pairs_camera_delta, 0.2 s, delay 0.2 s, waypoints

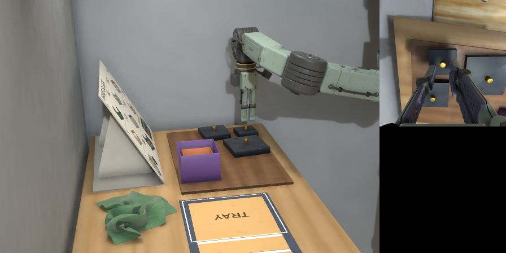R 182 -41 1664, 3 94 34, 24 32 -91, 25. Base. Camera 620, -4 -94 -34

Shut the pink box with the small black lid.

position x=+0 y=+17 z=+6 rotation rx=+0.0 ry=+0.5 rz=-0.2 | base forward=+0 left=+0 turn_left=+0.0
